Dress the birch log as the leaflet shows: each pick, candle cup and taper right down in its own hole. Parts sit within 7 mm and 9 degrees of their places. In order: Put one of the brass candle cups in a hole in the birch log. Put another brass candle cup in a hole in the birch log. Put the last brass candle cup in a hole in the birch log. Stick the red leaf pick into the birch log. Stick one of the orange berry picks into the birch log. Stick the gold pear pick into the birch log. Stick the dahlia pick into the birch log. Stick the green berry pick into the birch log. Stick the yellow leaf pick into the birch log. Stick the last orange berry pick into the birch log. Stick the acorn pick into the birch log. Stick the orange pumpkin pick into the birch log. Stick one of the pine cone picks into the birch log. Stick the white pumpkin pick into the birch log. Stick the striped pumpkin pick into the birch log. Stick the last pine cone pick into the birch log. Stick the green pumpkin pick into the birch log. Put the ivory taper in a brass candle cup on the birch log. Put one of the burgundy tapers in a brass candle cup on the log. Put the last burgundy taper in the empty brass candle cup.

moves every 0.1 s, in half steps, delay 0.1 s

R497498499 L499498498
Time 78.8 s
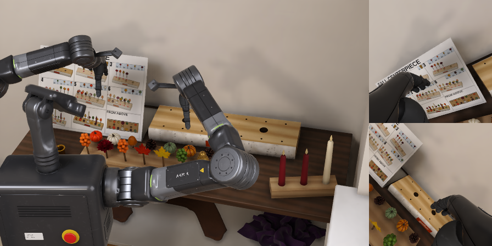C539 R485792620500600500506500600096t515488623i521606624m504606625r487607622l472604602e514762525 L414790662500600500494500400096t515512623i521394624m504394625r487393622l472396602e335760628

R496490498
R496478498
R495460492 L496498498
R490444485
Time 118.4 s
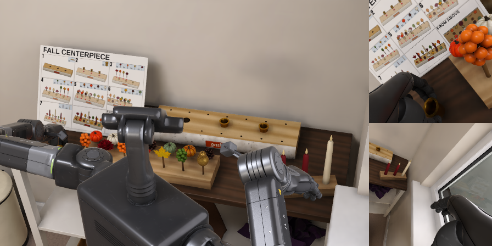C539 R539745477500600500572500569096t515488623i521606624m504606625r487607622l472604602e525728388 L369852653502600508474509404025t515476624i524436626m506435626r490460566l478461559e348765562

Lt500501500i500506500m500503500
Lt500495499i499502499m500502499
Lt501489498i499503499m500503498r500500497l500500498
Lt502483496i498504498m500505497l501500497
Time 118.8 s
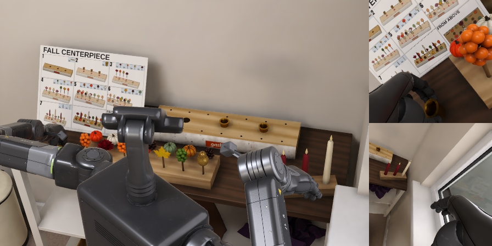C539 R539745477500600500572500569096t515488623i521606624m504606625r487607622l472604602e525728388 L369852653502600508474509404023t515475624i524437625m506437625r490460566l478461559e348765562

Li499506498m500506497r500500497
L504488500i499508497m500508497r500500497l501499497
L504476500t500487497r500500497
L508458501r500500497l500500498
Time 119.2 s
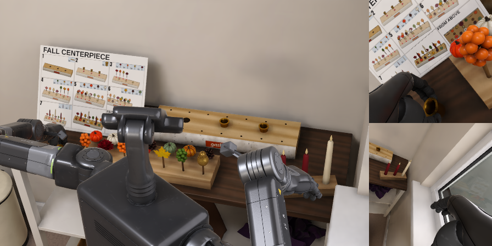C539 R539745477500600500572500569096t515488623i521606624m504606625r487607622l472604602e525728388 L369850653502600508474509404021t516473624i524438625m507437625r490460561l479460555e348764561

L512440503r500500497l500500498
L529420507
L547408511i498507498r500499497l500499498e501466490
L574412516e504470504
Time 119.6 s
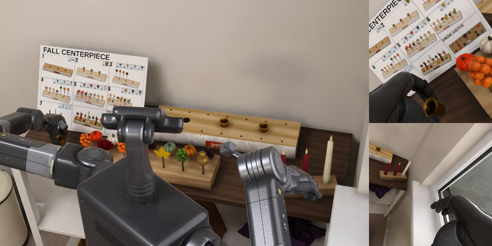C539 R539745477500600500572500569096t515488623i521606624m504606625r487607622l472604602e525728388 L374837654502600508474509404021t515473624i524438625m507437625r490460558l479460553e347758559

L595424522e508480519
L614446526r499499499l500499499
L618464529
L624478528
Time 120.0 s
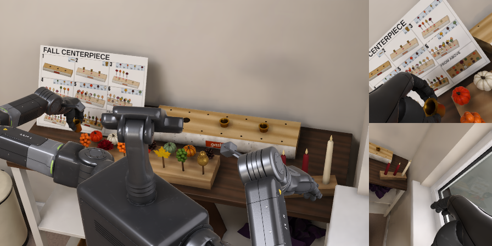C539 R539746477500600500572500569096t515488623i521606624m504606625r487607622l472604602e525728388 L393826658502600508474509404021t515473624i523438625m507437625r490458557l478458552e350756566

L626484530i499507498r500499499
L626490528
L624490528
L626492528
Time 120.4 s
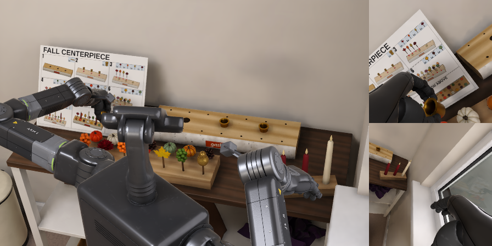C539 R539745477500600500572500569096t515488623i521606624m504606625r487607622l472604602e525728388 L416824663502600508474508404021t515473624i524438625m507437625r490458556l478458551e356760580

L626490530
L624492528
L626490528
L626492528
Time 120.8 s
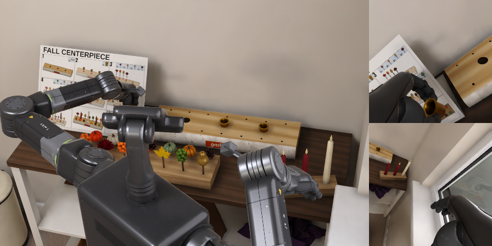C539 R539745477500600500572500569096t515488623i521606624m504606625r487607622l472604602e525728388 L443822669502600508474508404021t515473624i524438625m507437625r490458556l478458551e369768595

L624492528
L624496529
L624502529e597526560
L616522527
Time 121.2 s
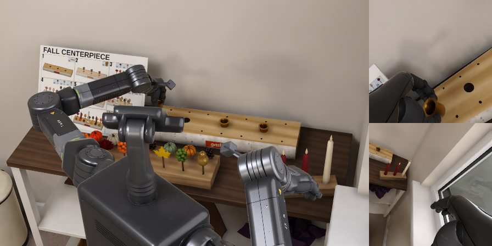C539 R539745477500600500572500569096t515488623i521606624m504606625r487607622l472604602e525728388 L464822673502600508474508404021t515473624i524438625m507437625r490458556l478458551e387774608

L603538525
L576556518
L547560511
L523552506
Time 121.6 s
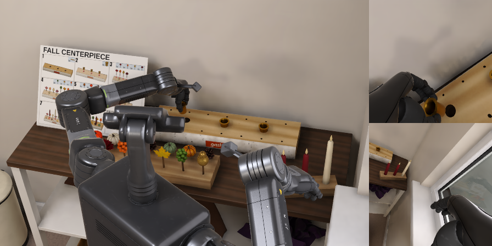C539 R539745477500600500572500569096t515488623i521606624m504606625r487607622l472604602e525729388 L480832677502600508474508404021t515473624i524438625m507437625r490458556l478458551e401779614

L508536501
L502520500
hold
hold
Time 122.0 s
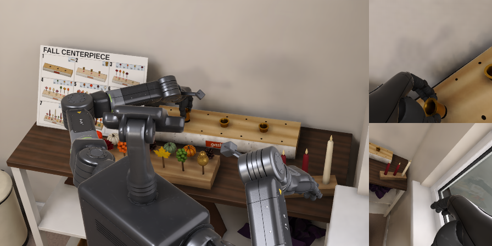C539 R539745477500600500572500569096t515488623i521606624m504606625r487607622l472604602e525729388 L481836677502600508474509404021t515473624i524438625m507437625r490458556l478458551e403781614

hold
hold
hold
L502498498
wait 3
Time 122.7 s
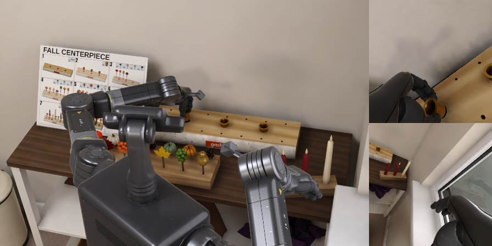C539 R539745477500600500572500569096t515488623i521606624m504606625r487607622l472604602e525729388 L481836677502600508474509404021t515473624i524438625m507437625r490458556l478458551e402781614

L502500502
L500500504
L499502506
L499502506
L500504504
